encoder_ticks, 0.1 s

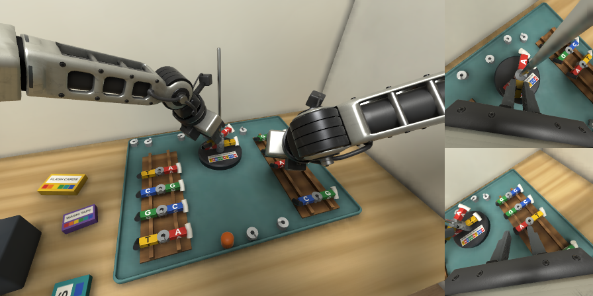R joints 113 52 -126 135 -132 79 111, 433 -238 101, 60 -23 -76, -36 -93 0, 34. L joints 107 3 -123 76 -71 35 16, 546 -84 86, 31 -40 -86, -78 -62 0, 15. Torso joints 328. Base. Head -12 42. Camera 122 -18 428, 73 -16 -66, -21 -98 0
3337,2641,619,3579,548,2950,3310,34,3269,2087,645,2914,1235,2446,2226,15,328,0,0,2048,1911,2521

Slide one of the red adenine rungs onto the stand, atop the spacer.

3337,2641,619,3578,548,2950,3310,34,3265,2085,641,2912,1231,2442,2228,0,328,0,0,2048,1911,2521
